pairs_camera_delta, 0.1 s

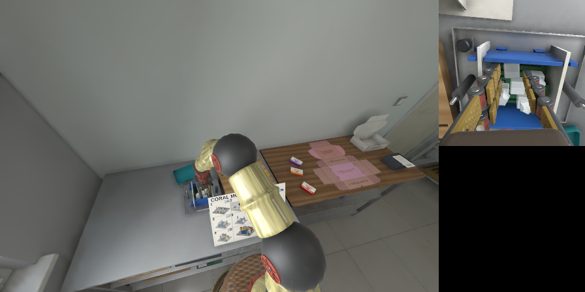R -91 298 959, 0 72 70, -94 23 -24, 33. Base. Camera 1833, 0 -72 -70

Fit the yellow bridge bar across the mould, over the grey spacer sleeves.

position x=+2 y=-29 z=-29 rotation rx=-0.1 ry=+0.0 rz=+0.0 grip=+23 | base forward=+0 left=+0 turn_left=+0.0
